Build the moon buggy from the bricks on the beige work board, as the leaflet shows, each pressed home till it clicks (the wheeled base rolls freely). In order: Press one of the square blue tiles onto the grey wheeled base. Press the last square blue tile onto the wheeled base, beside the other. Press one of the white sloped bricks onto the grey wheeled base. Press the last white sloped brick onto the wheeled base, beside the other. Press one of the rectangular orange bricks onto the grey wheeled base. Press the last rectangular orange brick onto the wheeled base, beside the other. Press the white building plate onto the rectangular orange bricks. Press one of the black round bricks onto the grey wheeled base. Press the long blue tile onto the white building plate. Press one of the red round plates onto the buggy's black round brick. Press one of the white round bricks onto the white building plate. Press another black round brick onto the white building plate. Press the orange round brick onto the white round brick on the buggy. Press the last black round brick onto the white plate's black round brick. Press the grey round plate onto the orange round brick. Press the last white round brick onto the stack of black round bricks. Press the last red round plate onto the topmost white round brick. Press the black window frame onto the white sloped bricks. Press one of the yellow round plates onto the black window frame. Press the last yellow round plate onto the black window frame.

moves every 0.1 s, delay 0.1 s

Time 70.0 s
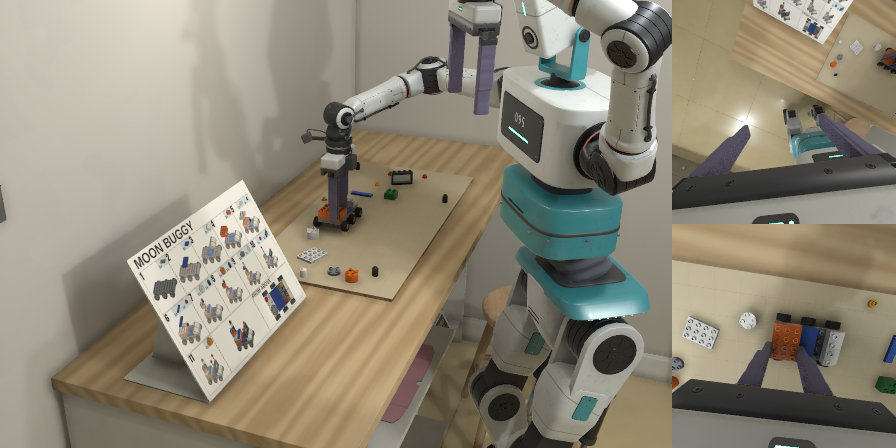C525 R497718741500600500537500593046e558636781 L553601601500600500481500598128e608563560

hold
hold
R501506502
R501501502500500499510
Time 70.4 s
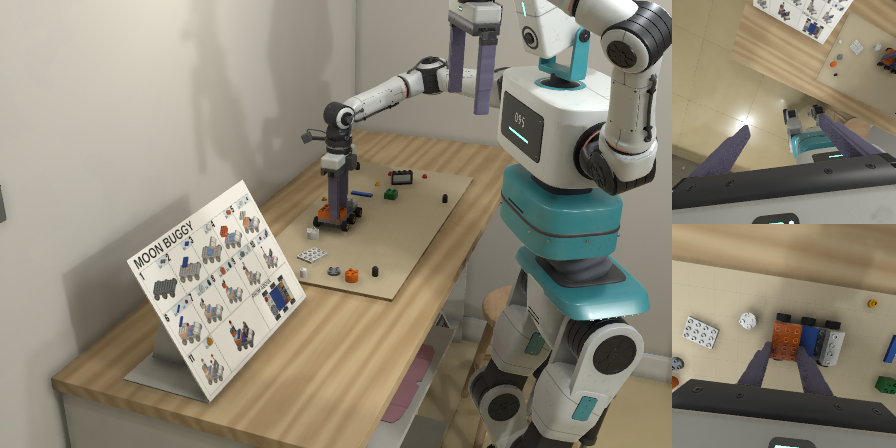C525 R497718741500600500537500593046e558636781 L553601601500600500481500598128e608563560

R501500501
R501500500500500500500
hold
R500498500
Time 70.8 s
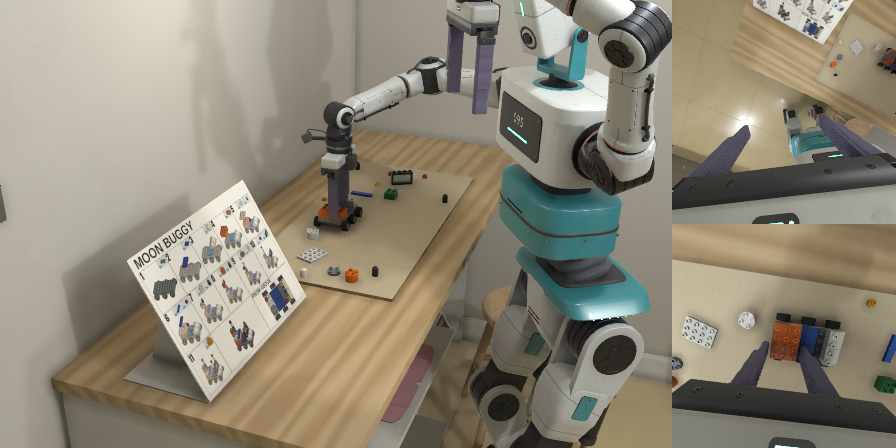C525 R497718742500600500537500593056e559636782 L553601602500600500481500598128e608563561

R500490501
R499482499
R497483493500502500500
R494489485500503500520
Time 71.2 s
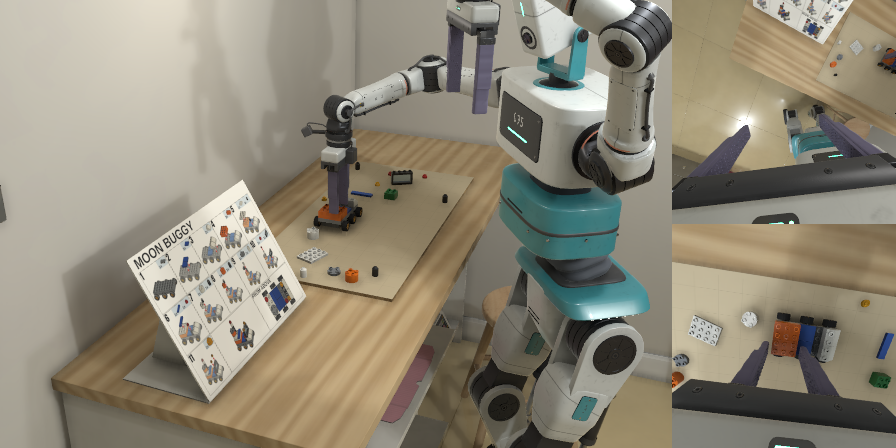C525 R497713741500600500538500593056e559635782 L553601602500600500481500598128e608563561

R488494471500506500500
R482498458500510500500
R478505448500512500500
R477511443500513500500
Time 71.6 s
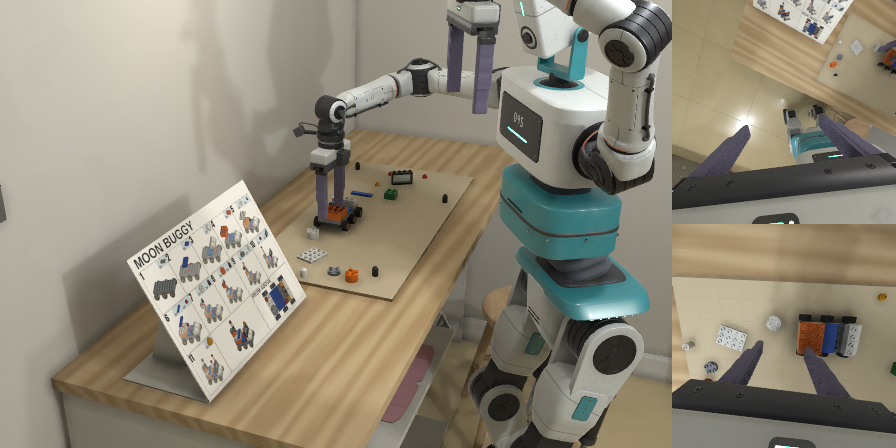C525 R491711726500600500549500587076e551635775 L553601602500600500481500598128e608563561

R478513446500512500500e466507458
R481514453500510500500e473505461
R486515467500507501500
R492515480500504501500
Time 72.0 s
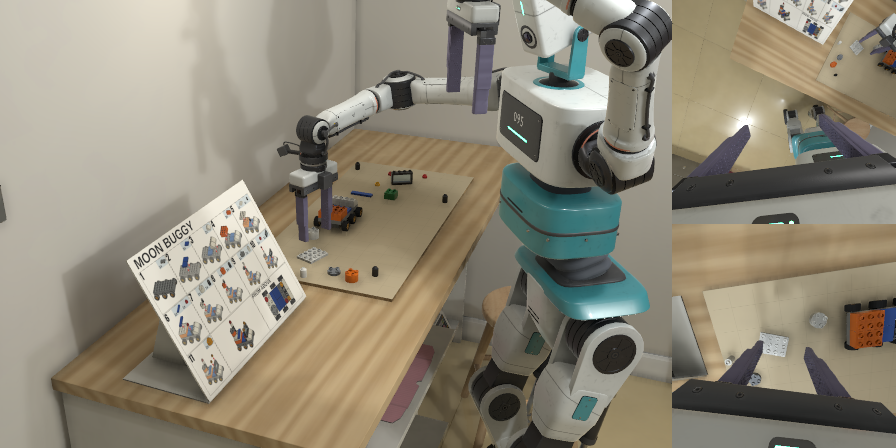C525 R481717703501600501563499577076e534640754 L553601601500600500480500598128e608563560

R496510492499502501500
hold
R500500500
hold
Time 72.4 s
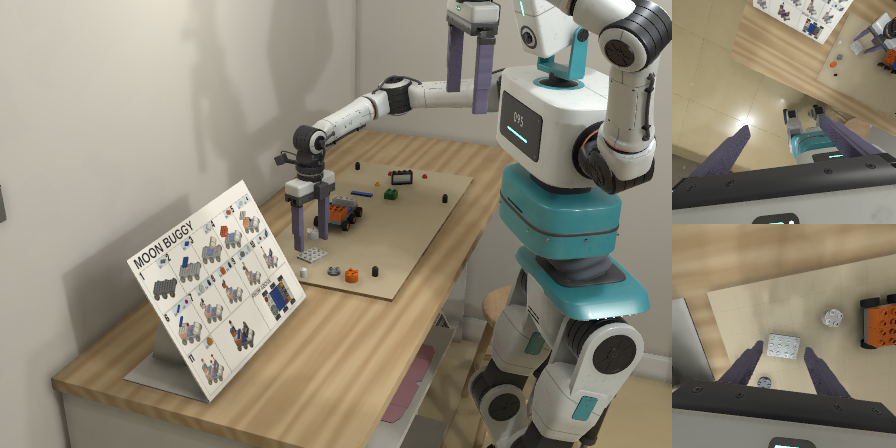C525 R480720701500600500565500576076e533641752 L553601602500600500481500598128e608563560

R500501500
R500504500
R501508499
R502510498500501500500
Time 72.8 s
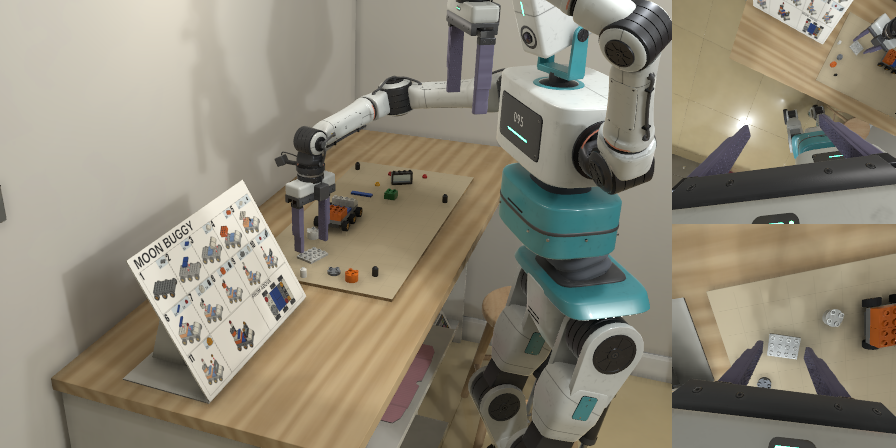C525 R480721700500600500565500576076e533641752 L553601602500600500481500598128e608563560

R502511498
R501511499
R500509499
R500507500
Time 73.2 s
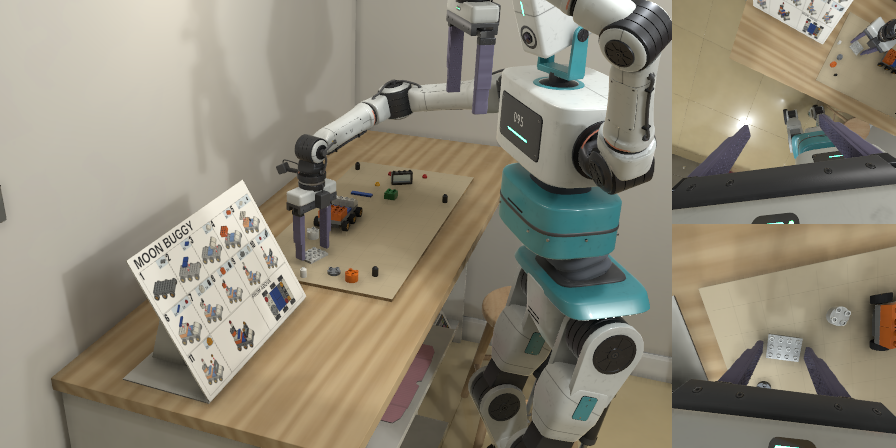C525 R481726700500600500566500576076e533643752 L553601602500600500481500598128e608563560

R500505500
hold
hold
R500500501500500500460
R500500501500500500460
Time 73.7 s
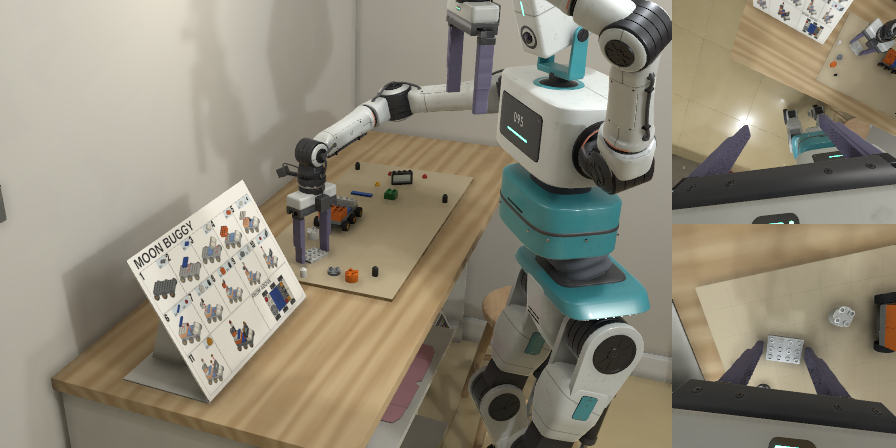C525 R481727700500600500565500576076e533644751 L553601602500600500481500598128e608563560

R500500500500500500460
hold
R500500500500500500490
R500500500500500500490
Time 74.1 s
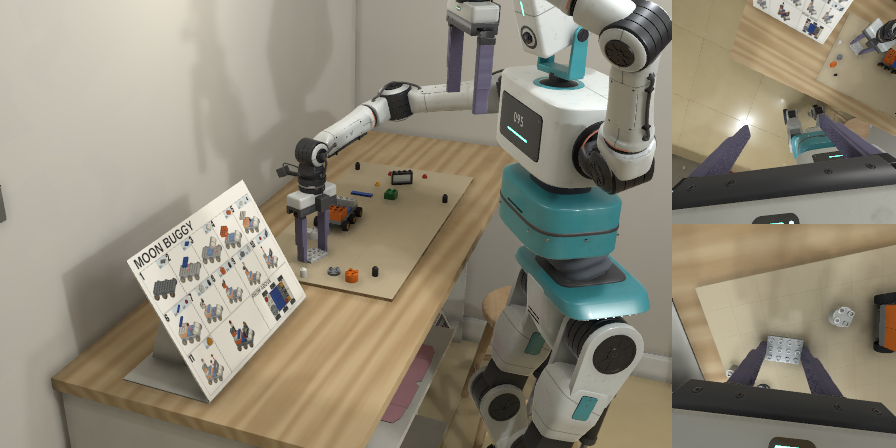C525 R481728700500600500565500576063e534644751 L553601602500600500481500598128e608563560

R500500500500500500490
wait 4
R501495501500501500500
R502490505500504500500
R504483515500512500500
R507477527500522499500
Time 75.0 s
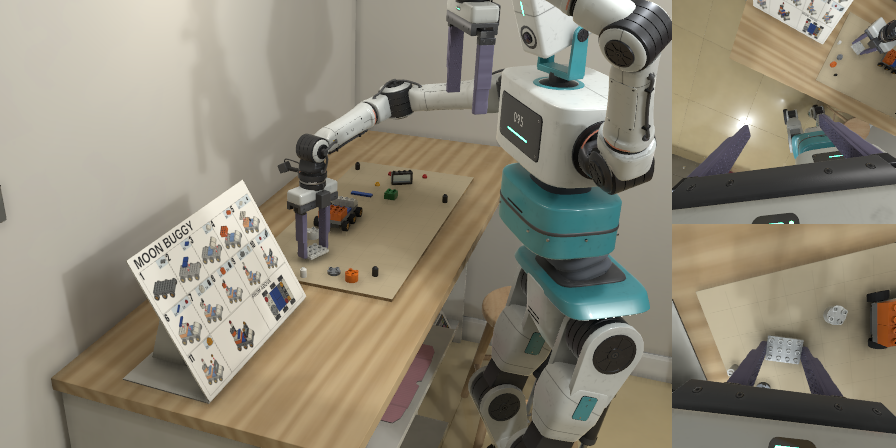C525 R482723703500600500572500569063e535642755 L553601602500600500481500598128e608563560

R511474539500532499500
R514475547500539499500
R515478551500541499500
R515482551500542499500
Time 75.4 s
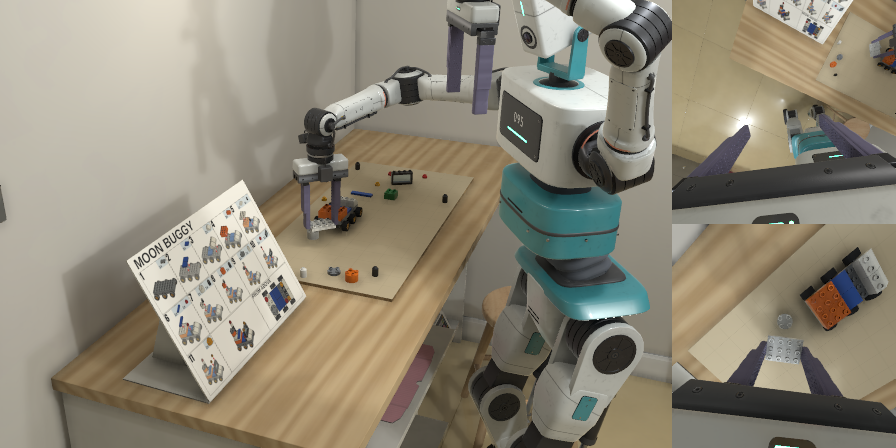C525 R487712723500600499598500521063e545637770 L553601602500600500481500598128e608563560

R514489548500540499500
R512496543500535499500
R509503531501526500500
R505508519501516500500
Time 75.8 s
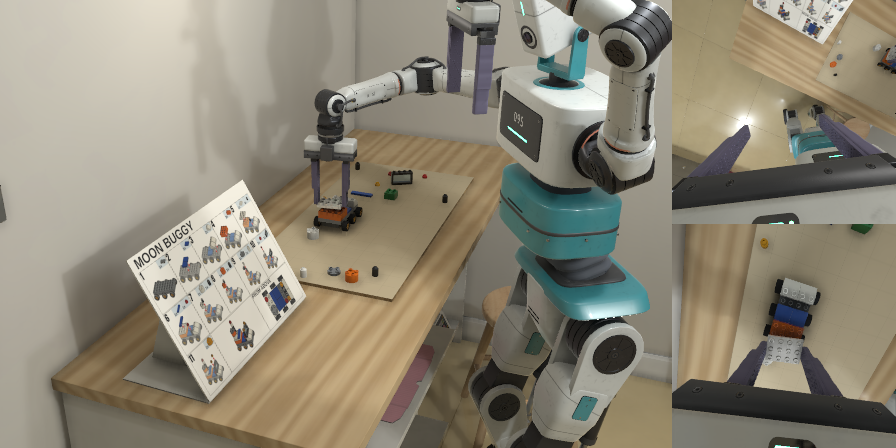C525 R493710741500600499595500468063e557635780 L553601602500600500481500598128e608563560

R502507509500507500500
R500502503500502500500
hold
R500500499
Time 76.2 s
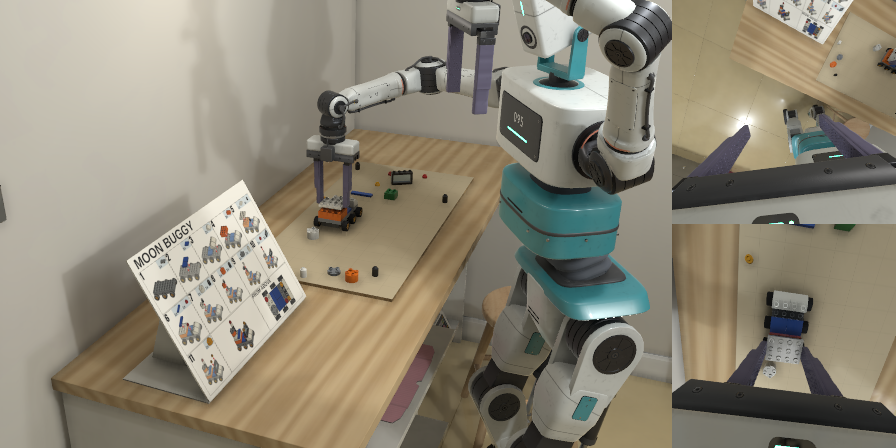C525 R493711743500600499592500462063e558635781 L553601602500600500481500598128e608563560

hold
R500502499
R499503499
R499504499
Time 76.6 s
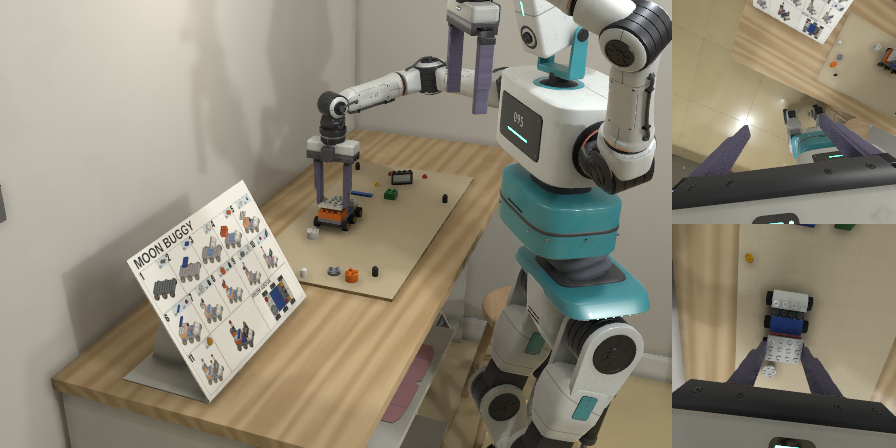C525 R493712743500600500593500462063e558636781 L553601602500600500481500598128e608563560

R500504500
R500504500
R500504500
R501506500
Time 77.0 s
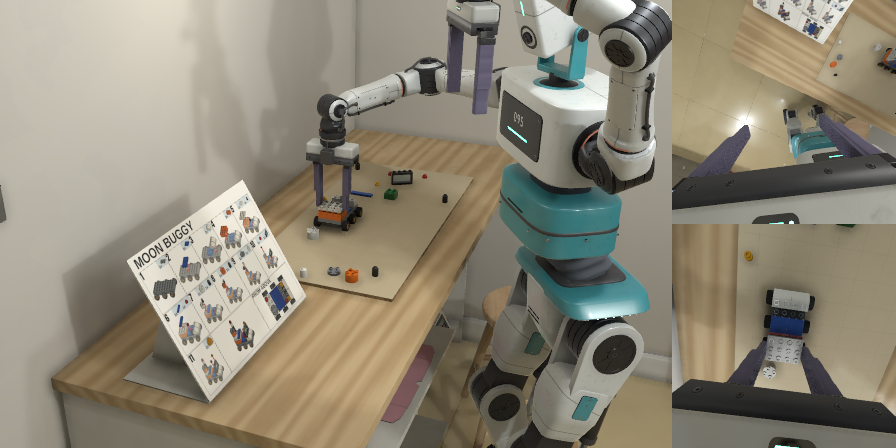C525 R493714743500600500593500462063e557636780 L553601602500600500481500598128e608563560

R501510501
R501515501
R501518501
R502519502
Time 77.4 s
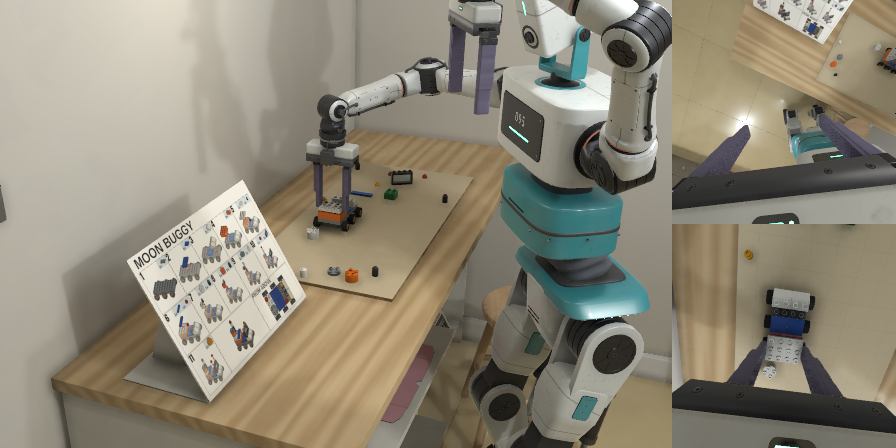C525 R493714742499600499593500462063e557636780 L554601601500600500481500598128e608563560

R502519503
hold
hold
hold
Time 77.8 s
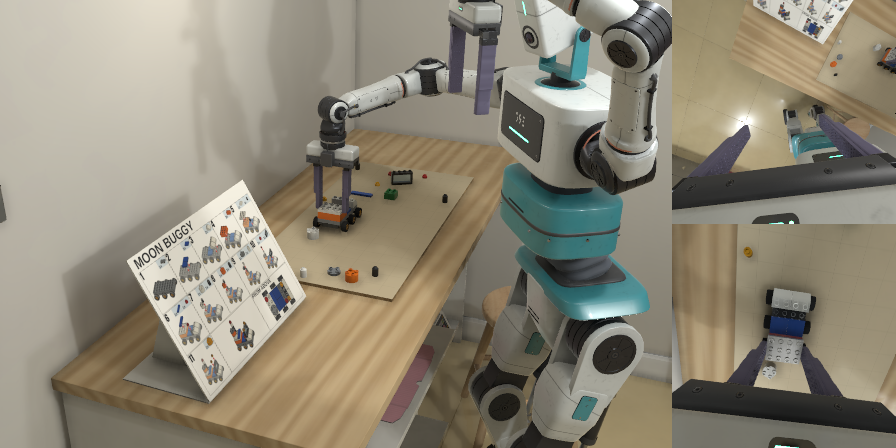C525 R493715742499600499593500462063e557637780 L554601601500600500481500598128e608563560

hold
R502508503
R502501503501500499510
R502500502
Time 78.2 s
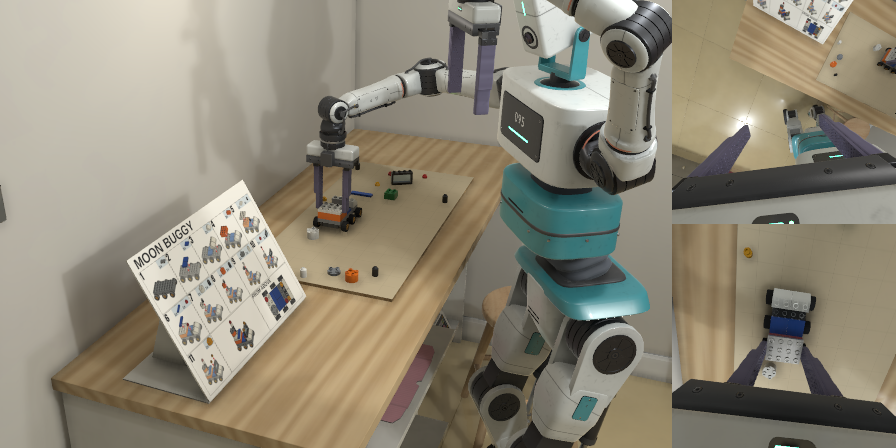C525 R493715743499600499593500462063e558636781 L553601602500600500481500598128e608563560

hold
hold
hold
hold
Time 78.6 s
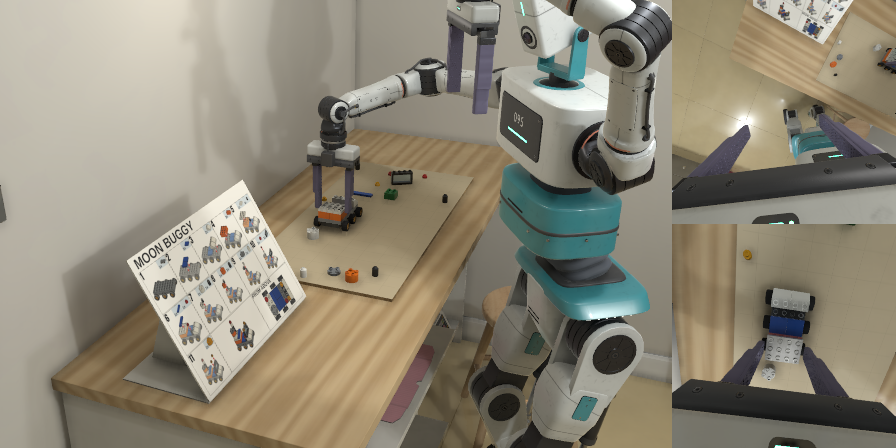C525 R493715743500600500593500462073e558636781 L553601602500600500481500598128e608563560

R499498501
R500490502
R501483505500499499500
R503486515501497499500
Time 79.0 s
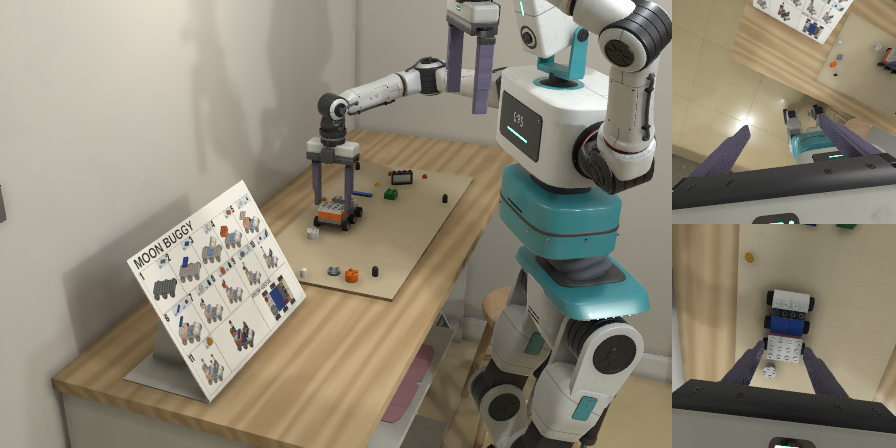C525 R493712744500600500593500463073e558636781 L553601602500600500481500598128e608563560

R505494528503495499460
R508500543504493499460
R510503554504491499460
R512504560505490499465
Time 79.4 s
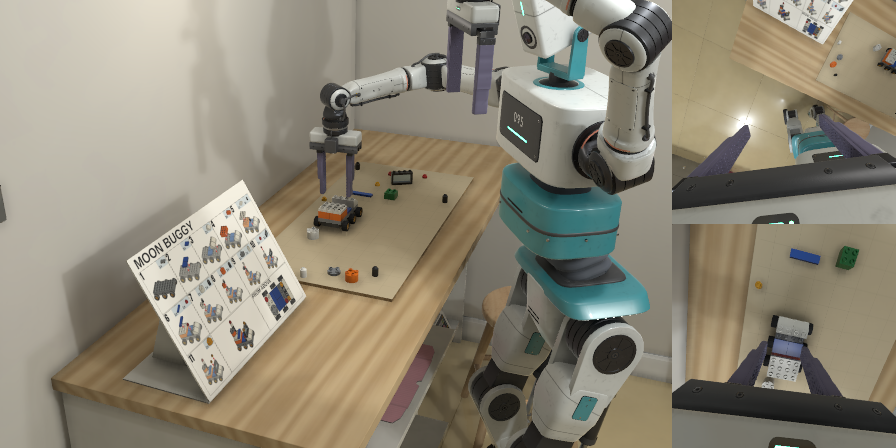C525 R496709758501600504596500471051e563634784 L553601602500600500481500598128e608563560

R512504563506490499500
R512503564506490499500
R512503564506489499500
R512504564506489499500
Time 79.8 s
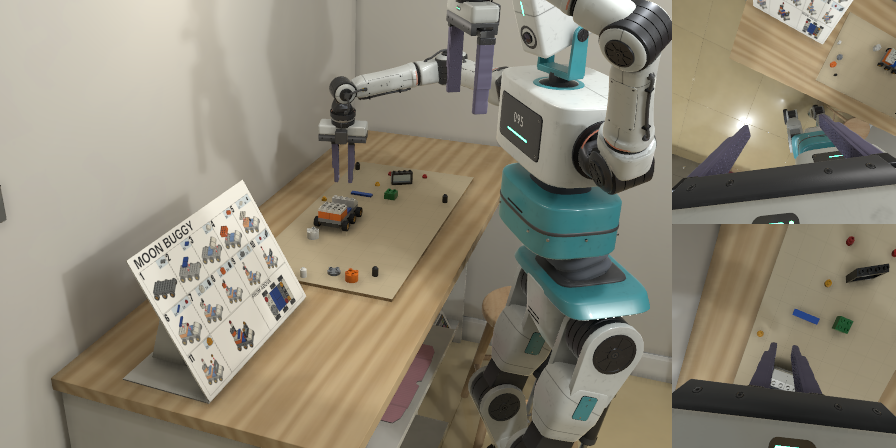C525 R501711786502599512599500487027e572632789 L553601602500600500481500598128e608563560

R512504564506489499500
R512503563506489500500
R512503563506489501500
R512503564506489501500
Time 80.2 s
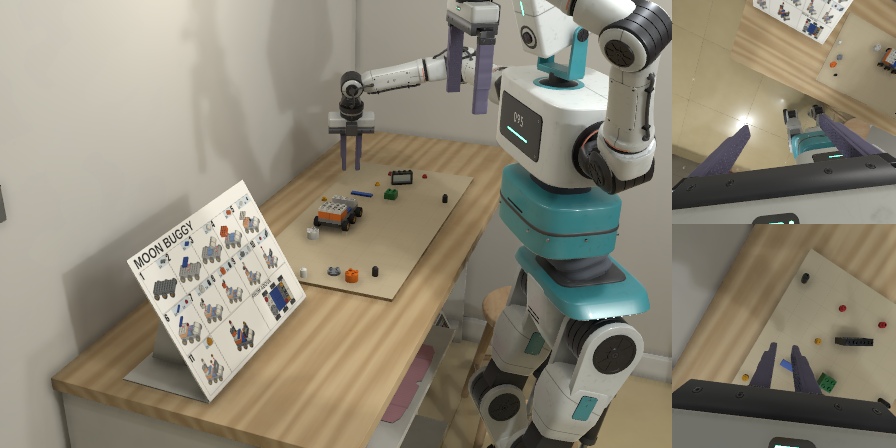C525 R507713819499598521600500506027e580630792 L553601602500600500481500598128e608563560

R512503562506490501500
R511504556506491501500
R508504547505492501500
R505506532504494500500
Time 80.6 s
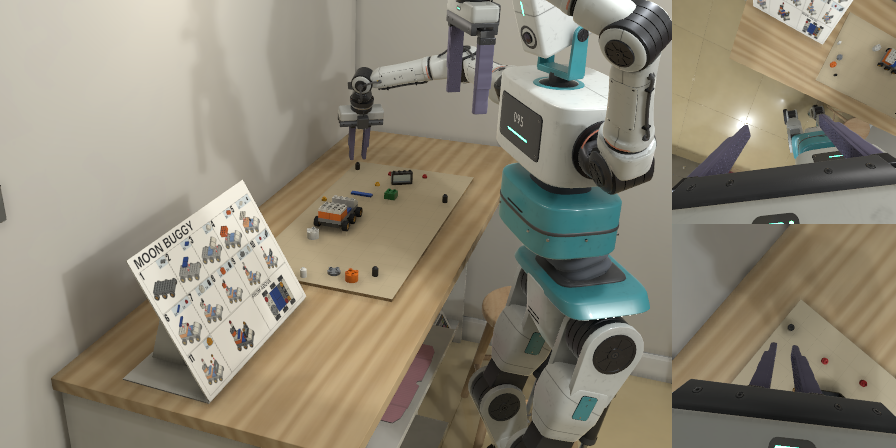C525 R512714841495596528598500519027e581630792 L553601602500600500481500598128e608563560

R503507519502497500500
R501505509
R499501502501499501500
R500500499
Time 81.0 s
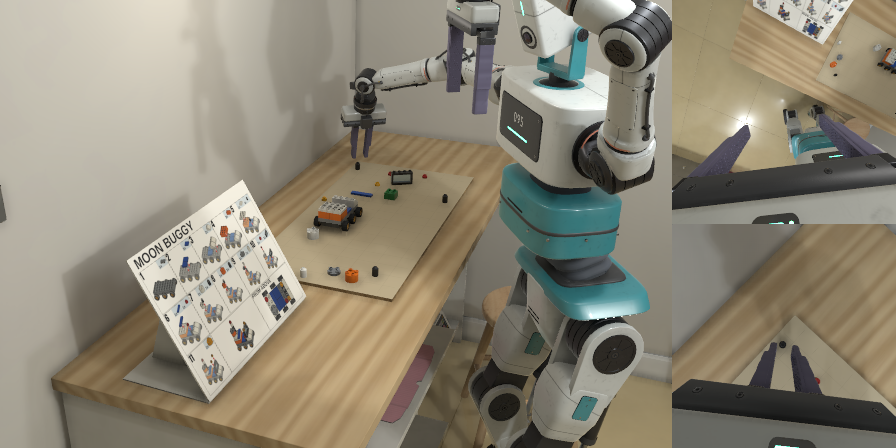C525 R513716849493595530597500523027e579632791 L553601602500600500481500598128e608563560

hold
hold
R499504501
R498508502
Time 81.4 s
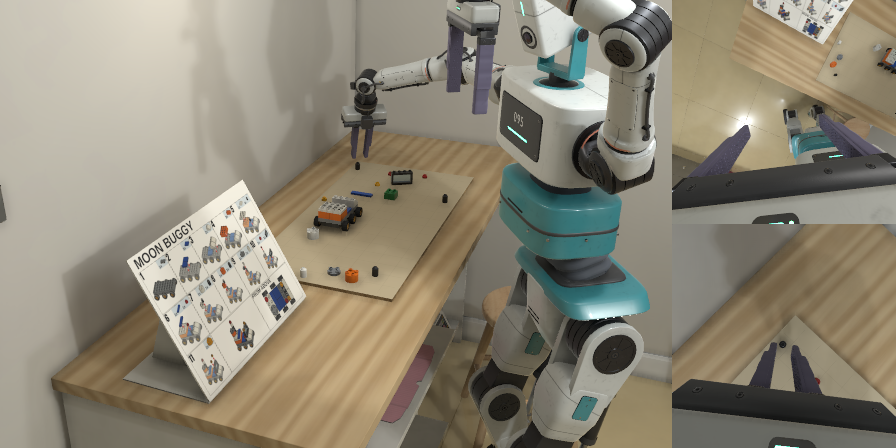C525 R513716849493595530597500523027e580631792 L553601602500600500481500598128e608563560

R498509502
R498509502
R498514503
R498518505
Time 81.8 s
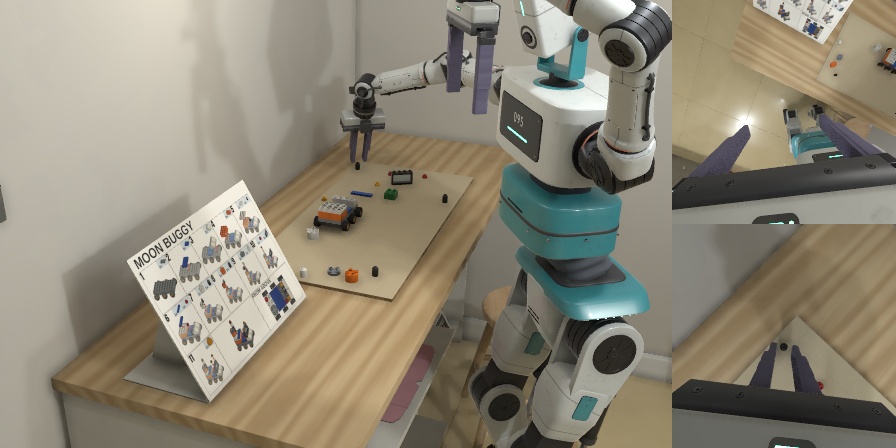C525 R512721850493595530597500523027e578633791 L553601602500600500481500598128e608563560

R499514505
R499507502
R500502501
hold
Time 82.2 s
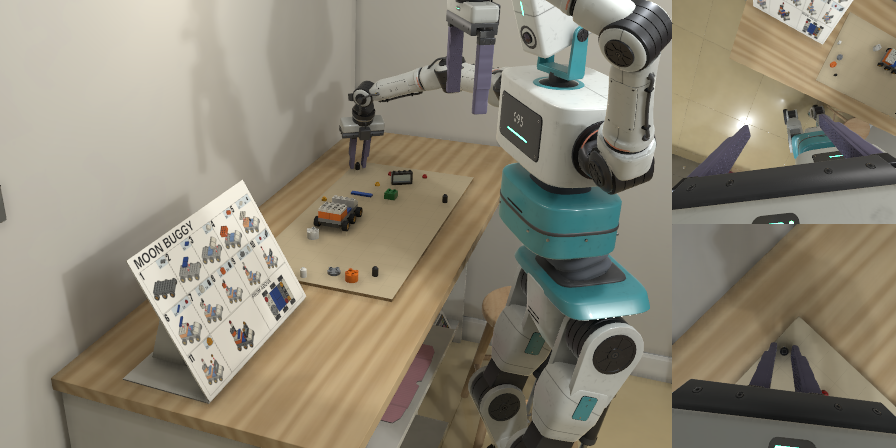C525 R512726851493595530597500523027e574636789 L553601602500600500481500598128e608563560

R500500500
R500500499500500500497
R500500500
hold
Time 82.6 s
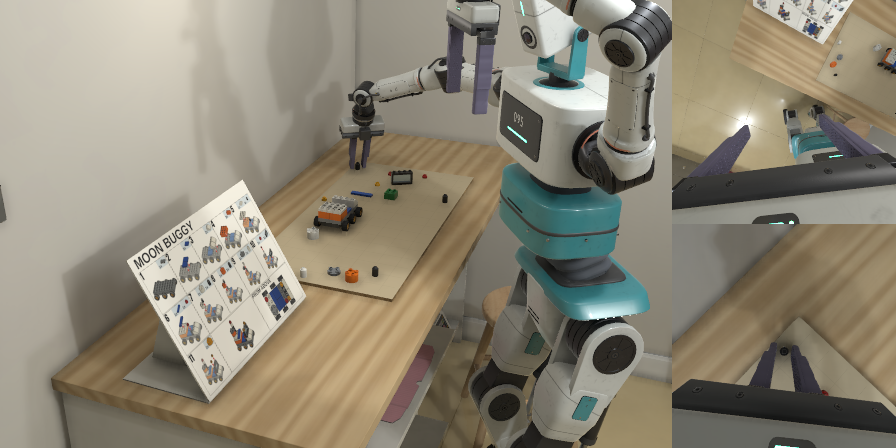C525 R512726851493595530597500523027e574636789 L553601602500600500481500598128e608563560

hold
R500500500500500500497
hold
R500500500500500500497
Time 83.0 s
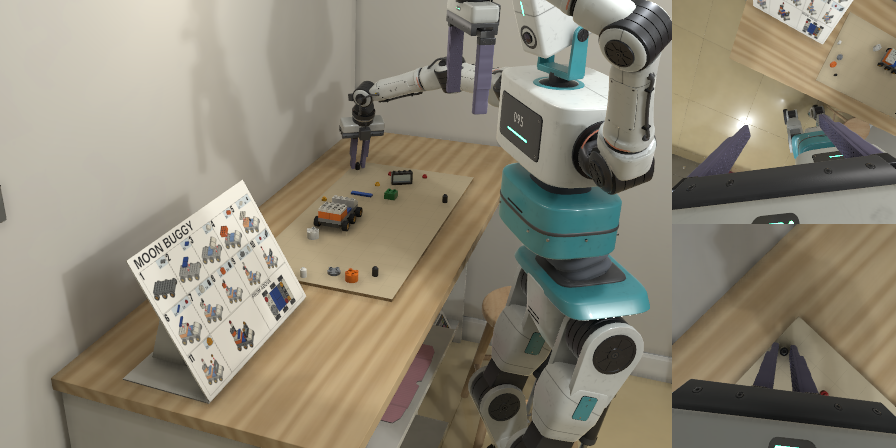C525 R512726851493595530597500523021e574636789 L553601602500600500481500598128e608563560

hold
R500500500500500500497
hold
R500500500500500500497
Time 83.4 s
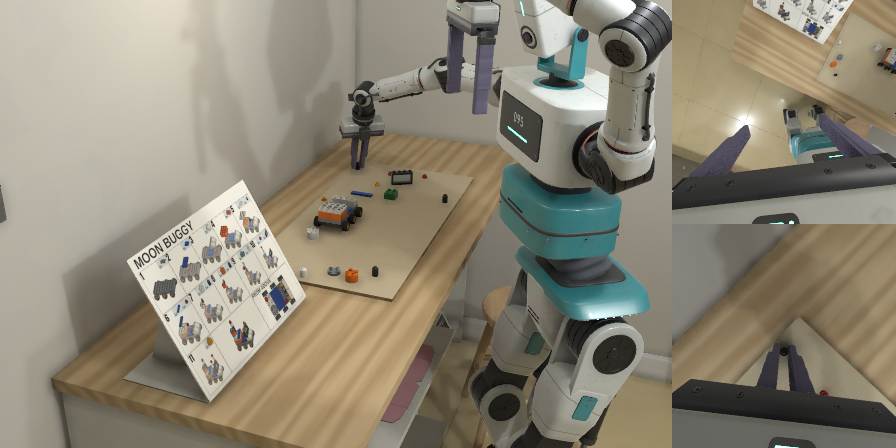C525 R512726851493595530597500523015e574636789 L553601602500600500481500598128e608563560

hold
hold
R500500500500500500497
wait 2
R504493493
R509486485
R515489474
R519498467
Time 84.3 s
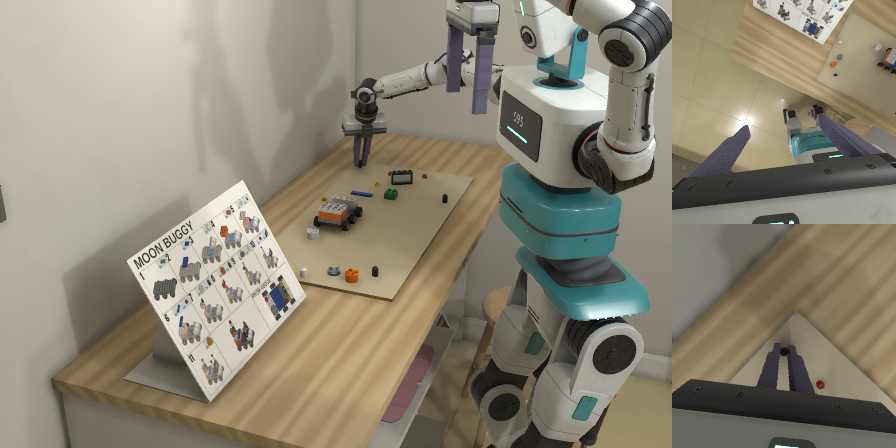C525 R514722847493595531597500523015e579633791 L553601602500600500481500598128e608563560

R517508471
R511514481
R505511490
hold
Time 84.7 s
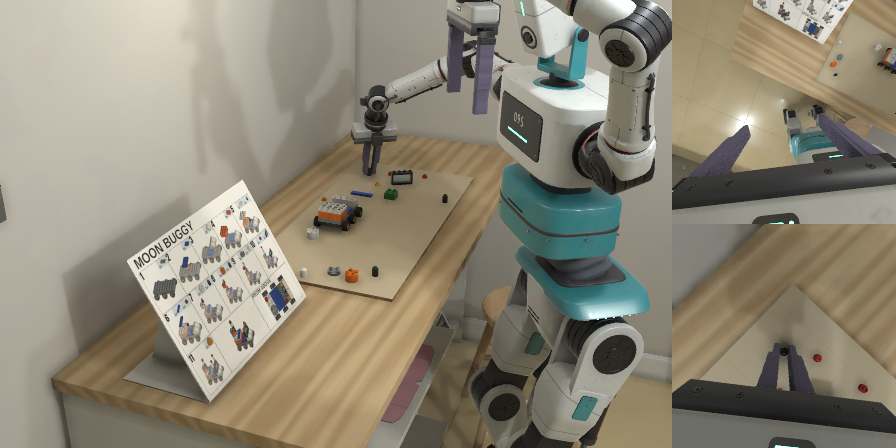C525 R520726836493595531597500523015e588627793 L553601602500600500481500598128e608563560

hold
hold
R500500500
hold
R500500500500500500512
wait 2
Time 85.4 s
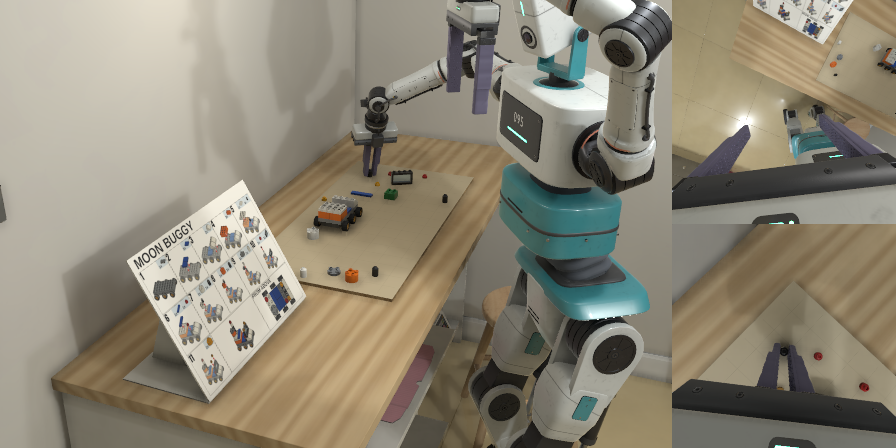C525 R521726835493595530597500523015e589627793 L553601602500600500481500598128e608563560

hold
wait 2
R500499500
R500495500499500500500
R500490500498500499500
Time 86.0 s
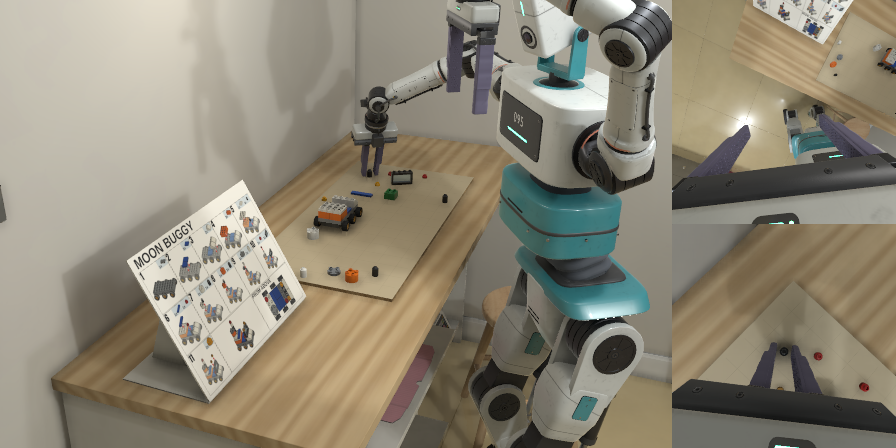C525 R521726835493595530597500523027e589627793 L553601602500600500481500598128e608563560

R501487500494500498500
R501486499489500497500
R500487498485501496500
R500490497483500496500
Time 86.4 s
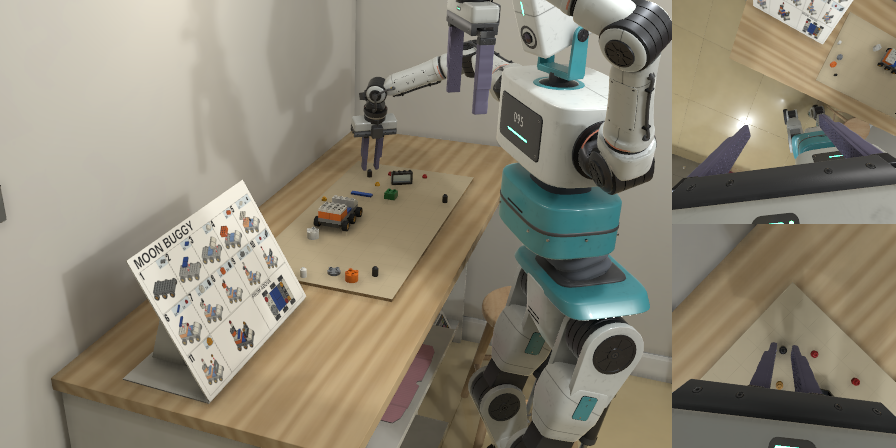C525 R521720835496598518597499523027e586628793 L553601602500600500481500598128e608563560

R500493498486500497500
R500495498492500498500
R500498499497500499500
R500500500499500500500
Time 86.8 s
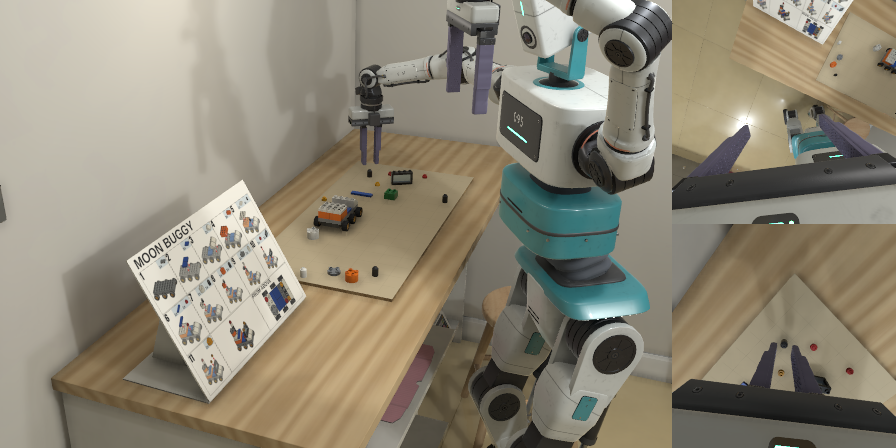C525 R521717834500600501597500523027e580631792 L553601602500600500481500598128e608563560

hold
hold
R501504499
R502508498
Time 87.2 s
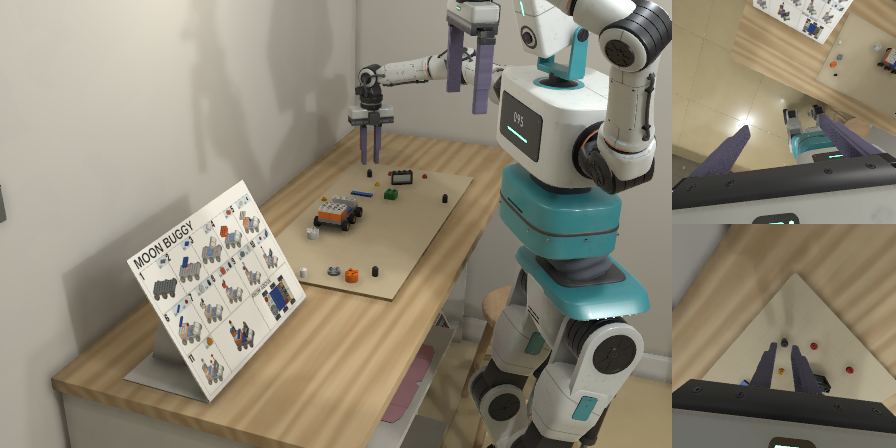C525 R521717834500600500597500523027e580631791 L553601602500600500481500598128e608563560

R502511498
R501512498
R500513498
R499513500
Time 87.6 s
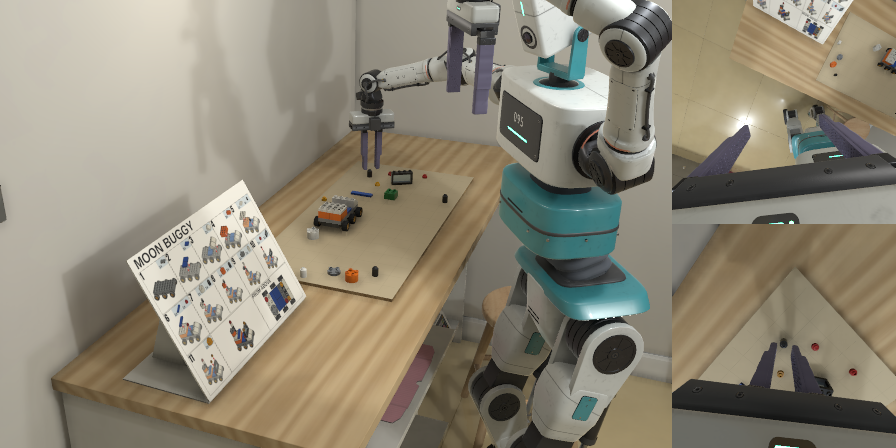C525 R521722833500600500597500523027e579632791 L553601602500600500481500598128e608563560

R500510500
R500506500
R500502500
hold
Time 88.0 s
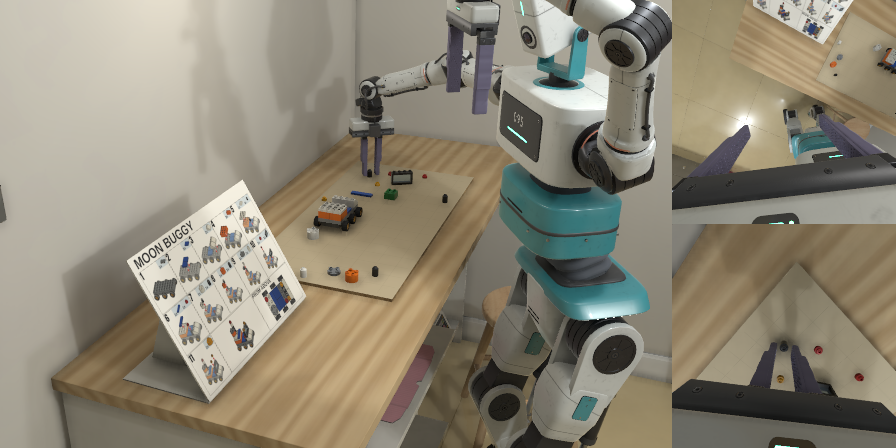C525 R521726833500600500597500523027e578633791 L553601602500600500481500598128e608563560

R500500500500500500495
hold
hold
hold
R500500500500500500495
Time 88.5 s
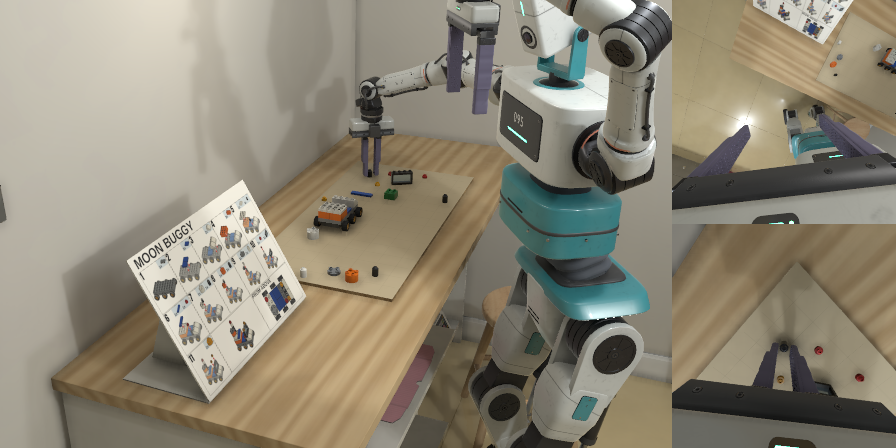C525 R521726833500600500597500523022e578634791 L553601602500600500481500598128e608563560

hold
R500500500500500500495
hold
R500500500500500500495
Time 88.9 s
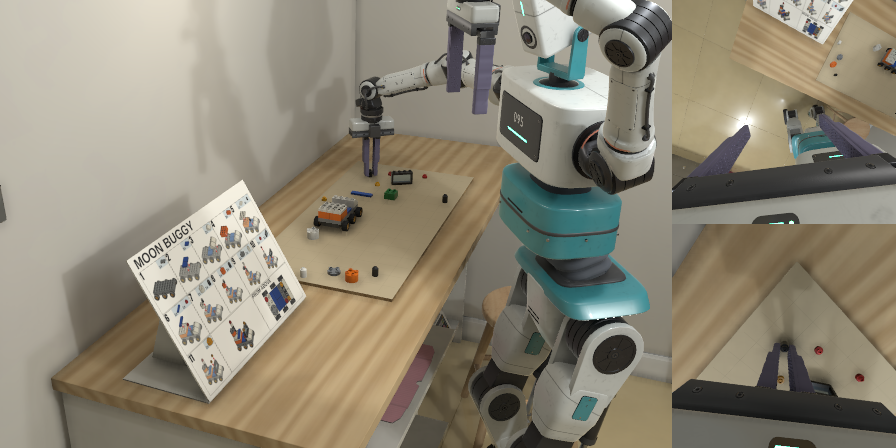C525 R521726833500600500597500523015e578634791 L553601602500600500481500598128e608563560

hold
R500500500500500500495
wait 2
R499495498
R499489495500501500500
R497482484500504500500
R494476470500507500500
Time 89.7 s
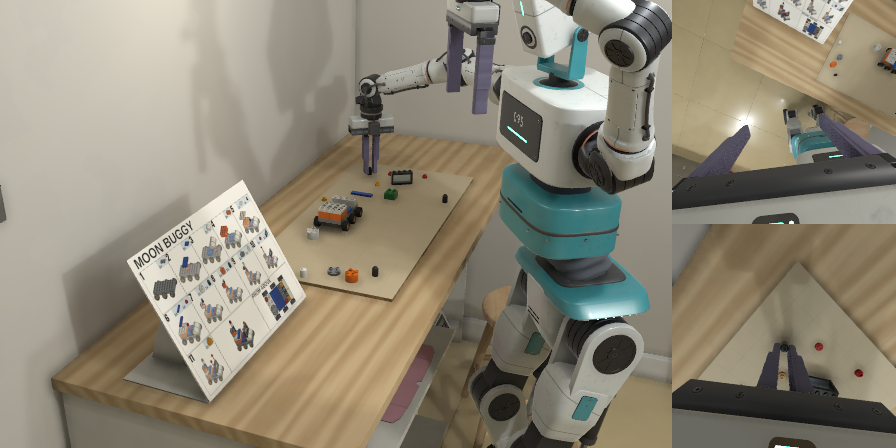C525 R521721830500600500598500520015e582631792 L553601602500600500481500598128e608563560

R490475455500510500500
R488478444499512499500
R486485438499514499500
R485492435499515500500
